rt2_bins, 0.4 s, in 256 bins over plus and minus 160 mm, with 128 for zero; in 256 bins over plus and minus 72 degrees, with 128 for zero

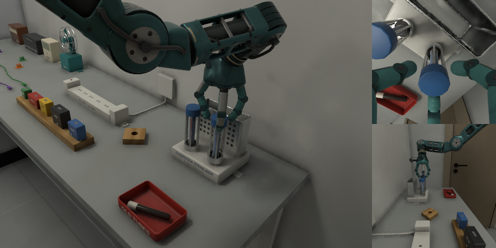R 485 274 1002, 0 0 -100, 78 -62 0, 51, tips 0 -34 152, 29 17 152, -29 17 152. Base. Camera 355 -341 1352, 7 86 -51, 100 -6 4

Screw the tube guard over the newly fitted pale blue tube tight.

0 128 128 128 128 128 129 170 128 130 128 127 127 128 130 127 128 128 128 128
